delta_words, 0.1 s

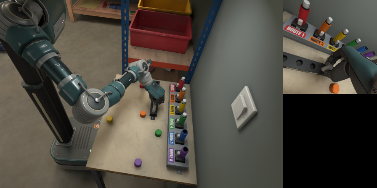R 125 722 592, -1 100 0, 92 1 -38, 11, tips 15 31 124, 24 56 125, 6 58 125, -10 40 66, -21 39 59. Base. Camera 786, 5 75 66, 100 -7 0

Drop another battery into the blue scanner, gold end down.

R right 1 up 19 near 1 tipaway 0 close 11t501512497i498496499m500494498r500500497l500500497
